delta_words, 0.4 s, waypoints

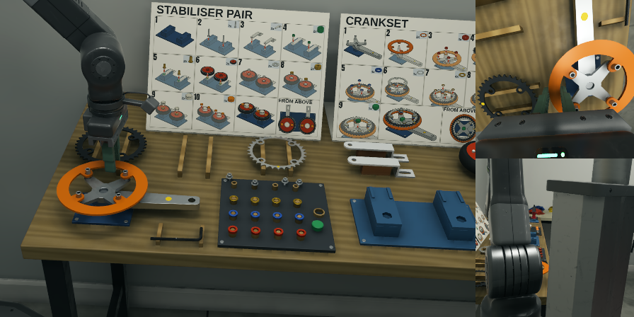R -216 679 940, 1 100 0, -10 0 -99, 21. Base. Camera 737, 3 57 82, 100 -5 0

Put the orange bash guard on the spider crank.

R down 8 tipaway 0 close 21
